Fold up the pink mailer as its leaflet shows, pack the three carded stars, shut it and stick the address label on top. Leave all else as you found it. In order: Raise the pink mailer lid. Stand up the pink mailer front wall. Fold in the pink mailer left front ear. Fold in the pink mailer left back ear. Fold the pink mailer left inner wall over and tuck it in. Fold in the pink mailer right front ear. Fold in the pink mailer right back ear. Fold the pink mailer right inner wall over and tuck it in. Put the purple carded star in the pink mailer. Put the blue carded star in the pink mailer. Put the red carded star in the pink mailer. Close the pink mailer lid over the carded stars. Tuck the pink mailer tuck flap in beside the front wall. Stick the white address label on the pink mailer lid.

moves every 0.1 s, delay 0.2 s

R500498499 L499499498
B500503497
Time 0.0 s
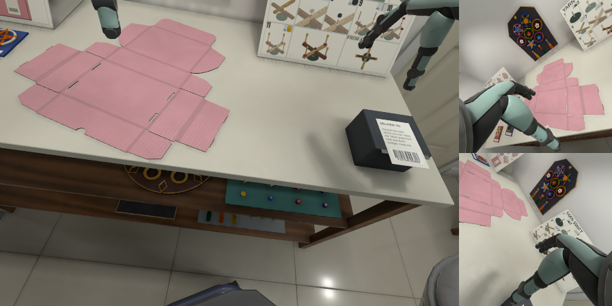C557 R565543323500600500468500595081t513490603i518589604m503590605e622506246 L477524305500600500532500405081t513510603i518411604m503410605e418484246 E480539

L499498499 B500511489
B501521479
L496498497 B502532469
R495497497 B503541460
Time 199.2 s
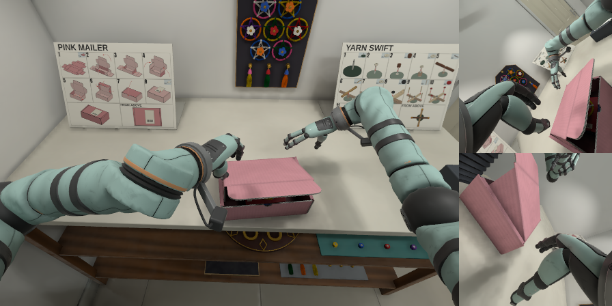C546 R550615368480596522402483488081t512489603i518589604m503590605e583582292 L503579320520591536454542421030t513482604i517439606m504439606e415577294 E500535

R463511489 L515498490498487489500
R477509487 L517499489500488489500
R490505490 L522501485505490490500
L527504480510491490500
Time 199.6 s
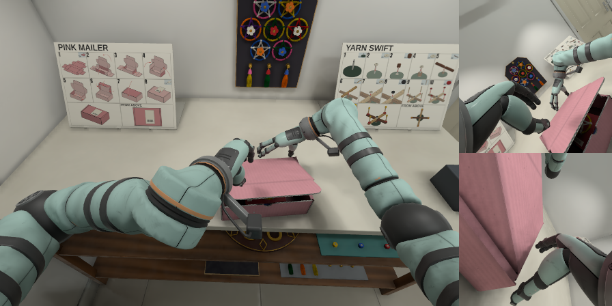C546 R534620364481596522402483488081t512489603i518589604m503590605e579589289 L510579317529587539478546414030t513482604i517439606m504439606e428585294 E500535

R500498498500500500500 L529505478512491490500
L528507479512491491500e534516490
L523509482513493492500
L517510487515495494500
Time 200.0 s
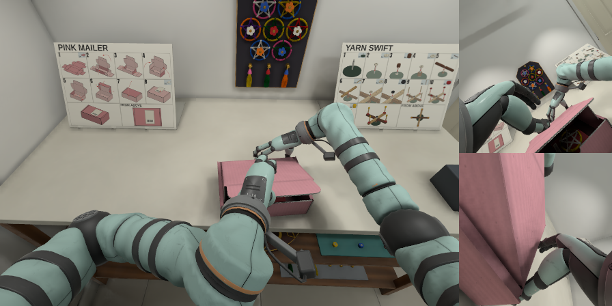C546 R533620363481596522402483488081t512489603i518589604m503590605e579590289 L521581310534577554496559419030t513482604i517439606m504439606e440594290 E500535

L509509492516497497500
L503508495517500500500
L501508498517501501500e495487510
L500509499517500502500e496488509
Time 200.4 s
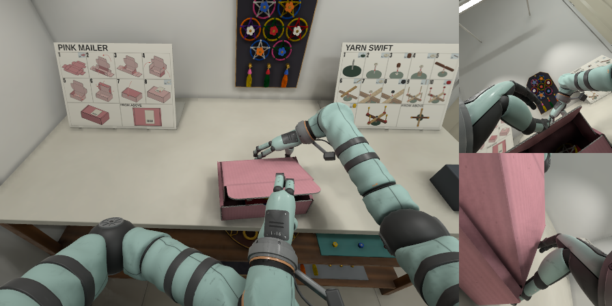C546 R533620363480596522402483488081t512489603i518589604m503590605e579590289 L527585305535559573506576435030t513482604i517439606m504439606e448596288 E500535

L499510499517500502500
L499510499517500501500
L499510500517500501500e497501499
L500510501516500502500t500497500i500504500m500504500e497504498
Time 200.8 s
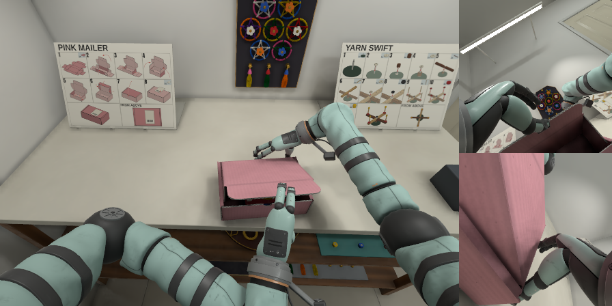C546 R533620363480596522402483488081t512489603i518589604m503590605e579590289 L528589306534538586503591458030t513482604i517439606m504439606e447592291 E500535

L501509507510500501500t500495500i500506500m500506500
L502508515t500495500
L503507518t500499500i500502500m500501500
L503507516t501492498i500506498m500503498
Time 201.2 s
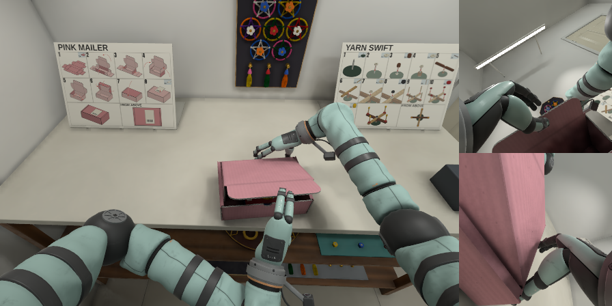C546 R533620363480596522402483488081t512489603i518589604m503590605e579590289 L529593309533522592502597476022t513478604i517444606m504444606e446593291 E500535

L501503509t500499500i500501500m500501500
Lt500496499i500503499m500502499
Lt500493498i500505499m500503499
L499499499t500500501i500501500m500502500
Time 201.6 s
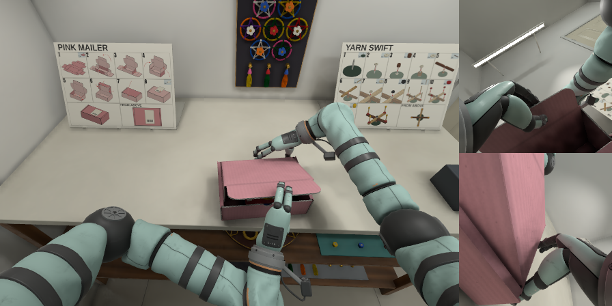C546 R533620363480596522402483488081t512489603i518589604m503590605e579590288 L530596314533522592502597476016t513475604i517447605m504446605e446592291 E500535

Lt500499501i500502501m500504501
Lt500500502i500502501
Lt500497500i500504500m500504500
Lt500495500i500505500m500505500
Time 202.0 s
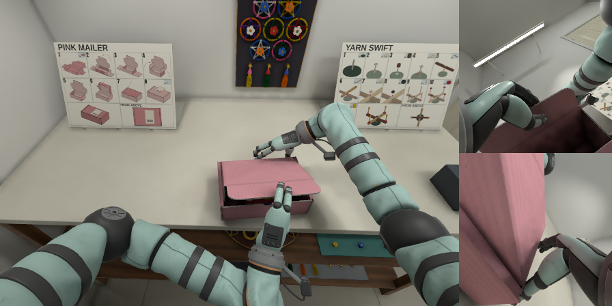C546 R533620363480596522402483488081t512489603i518589604m503590605e579590289 L530596314533522592502597476011t513473604i517450605m504449605e446592291 E500535

Lt500495500i500501500m500505500
Lt500496500m500505500
Lt500495500m500501500
L499498500501500500500t500495500i500499500
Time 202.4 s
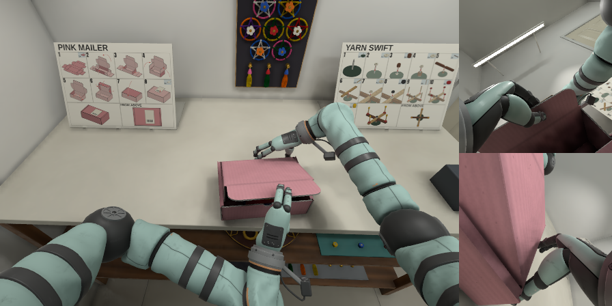C546 R533620363480596522402483488081t512489603i518589604m503590605e579590289 L530596314533522592502597476002t513468605i517452606m504454606e446592291 E500535

L499495502507500501500t501490496i500508497m500505497
L499491506514500501500t502481491i499515494m500509496
L499490508516500501500t503474485i499520490m501512493
L499492508515500501500t503475486i499519491m501511494e500495503
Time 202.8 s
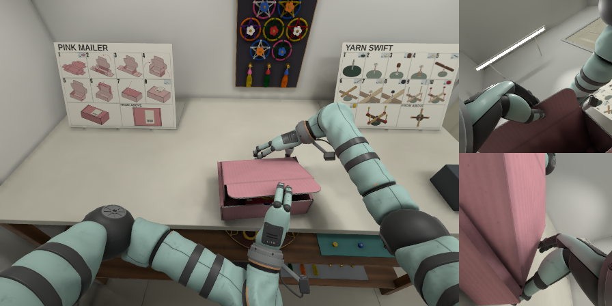C546 R533620363480596522402483488081t512489603i518589604m503590605e579590289 L530594316533512594501599486000t514465604i518453605m503455605e447590292 E500535

L499494506510500501500e499498501
Lt502476487m498511494e499499501
Li500520490
hold
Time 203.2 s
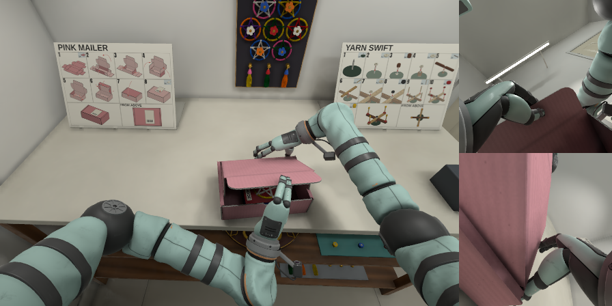C546 R533620363481596522402483488081t512489603i517589604m503590605e579590289 L529591318533499594500600501000t514463603i516453605m504455605e447589293 E500535

L498499501501500500500
L498496506505500500500
Ri502500500 L498494511509500500500
L498498514507500500500t501477487
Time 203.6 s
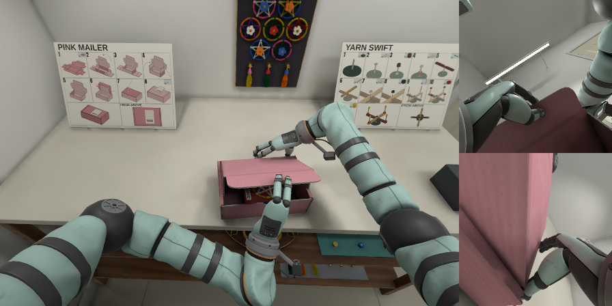C546 R533620363481596522402483488081t512489603i516589604m503590605e579590289 L529590319533496594500600504000t514463603i517453605m501456605e447588294 E500535

Rt501501500 L498503514
Rt503501500 L498510513t500478488
R500499497i504500500 L498515512t499485493i500518493m503510495e500511493
Rt505499500i505499500 L499516509496499500500t499497499i500507498m502505498
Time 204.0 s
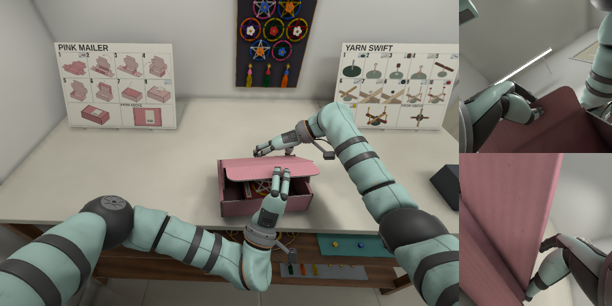C546 R533620364481596522402483489081t509490603i514588604m503590605e578590289 L529590323534490594500599511000t515460602i517451606m500454606e447587295 E500535

Rt506498500i507498501 L500515506492499500500t499505502i501502499m501504498
Rt507497500i508498501 L499513505488500499500t499506502i503502499m501505498
Rt505498500i506496501 L499511503485500499500t500505501i501500499m500502498
L500509500483500499500t500503500i500499500m500500499
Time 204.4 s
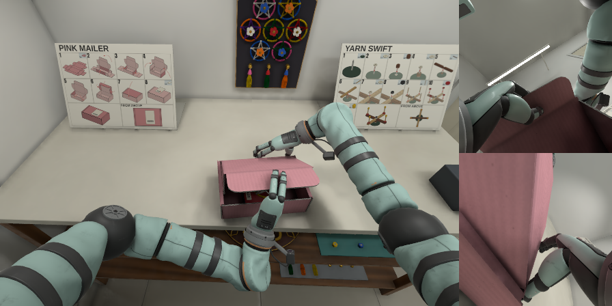C546 R533620364480596522402483489081t513490603i517587604m503590605e578590289 L529597325533498594500600502000t515462602i517449606m500451606e446592292 E500535

Ri503494502 L500508498483500498500t500507501i500495500m500495499
Rt501501500i503493502 L499507499484500498500t499514502i500489500m501489499e497502499
Rt501501500i502492502 L499508502484500499500t499519502i500483499m503484498
Rt500502500i502493501 L500507504484500499500t499518501i500483498m504485497
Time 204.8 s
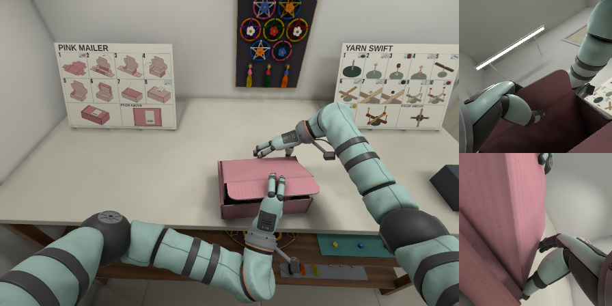C546 R533620364480596522402482489081t515488603i518585605m503590605e579590289 L529601325533518593502598481008t515467603i517445606m499446606e445594290 E500535

Rt498501500i503495501 L500507505485501498500t499512500i501489498m505488497
Ri504495501 L500505506486501498500i501499500m505494498
Rt498500500i505497501 L500504507487501499500i501504501m504500499
Rt500499500 L500504507489501499500i500507501m502504500
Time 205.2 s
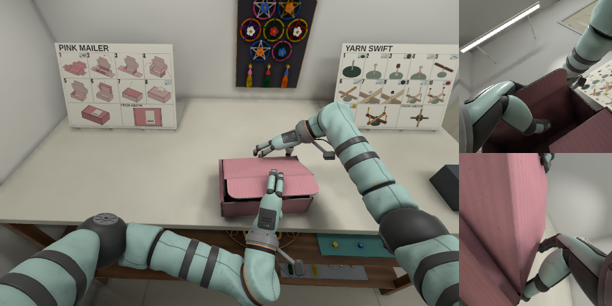C546 R533620364480596522402482489081t514490603i516579606m503590605e579590290 L529604325533537587504592460046t513485604i518427604m504426603e444595290 E500535

Rt500499500 L500505508491501499500i499510501m501507501e497494505
Li499511500m501509501
Rt500501500 Li499511500m500511501
Rt501501500i507499501 Li499511500m499511501
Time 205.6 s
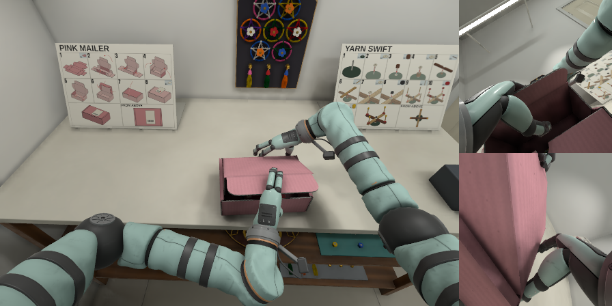C546 R534620365480596522402482490081t512489603i515578606m503590605e579590290 L529604325533546583505586450048t513487604i518427605m506426603e443595290 E500535

Li499510500m498510501
Ri508500500 Lm498509500
Ri508500500 Li499507499m498508500
Rt502501500i509501500
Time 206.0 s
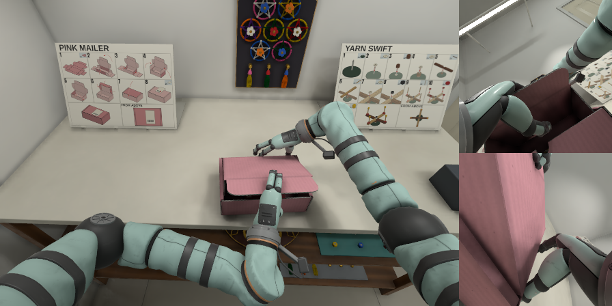C546 R533620365480596522402482490081t512490603i514579607m503590605e579590290 L529604325532546583505586450041t513487604i518434606m506433605e443595290 E500535

Li500504499
Rt502501500i510501500
Rt502501500i510501500 Li500502500m499504499
Rt501502500 Li500501500m499503499
